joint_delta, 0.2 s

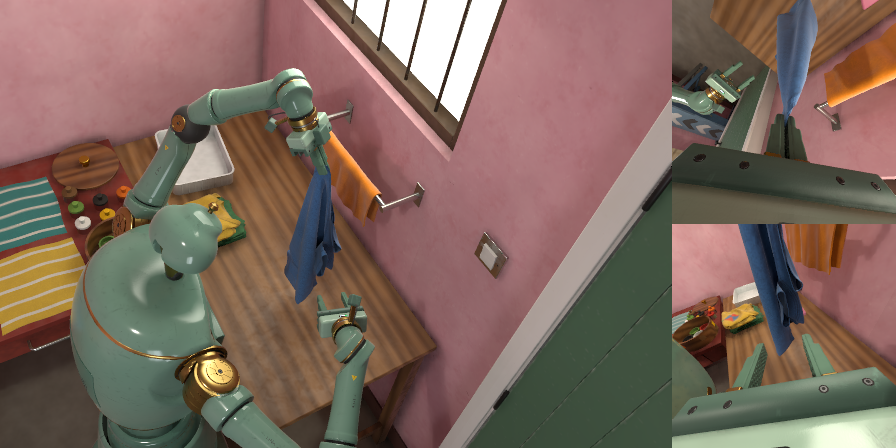R joints 80 72 -49 127 -74 55 -41, 460 -151 317, 27 87 -41, 96 -29 0, 50. L joints 161 12 -107 52 -72 114 132, 507 40 582, 25 -41 -88, 85 53 0, 3. Torso joints 221. Base. Camera -95 -833 1672, 39 51 -77, 87 -49 12

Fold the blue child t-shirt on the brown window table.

L500500500500500500500498 B500500500
